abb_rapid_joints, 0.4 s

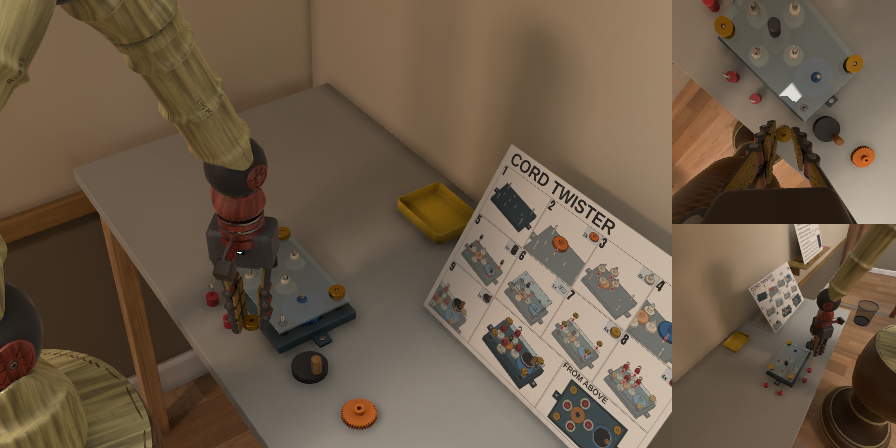R joints -21 0 41 115 1 23 -30, 393 140 83, 1 1 -100, 76 -64 0, 24. Torso joints 247. Base. Camera 42 -740 1034, 38 67 -64, 87 -50 -1
MoveAbsJ [-20.8,-0.2,41.2,115.1,0.7,23.2,-29.7], vmax, fine, tool0;
g_MoveTo 24.0;
Set_torso [247.0];
Set_base [0.0,0.0,0.0];

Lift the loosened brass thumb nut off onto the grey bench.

MoveAbsJ [-21.0,2.7,43.9,114.0,0.6,18.5,-11.6], vmax, fine, tool0;
g_MoveTo 0.2;
Set_base [0.1,0.1,0.0];
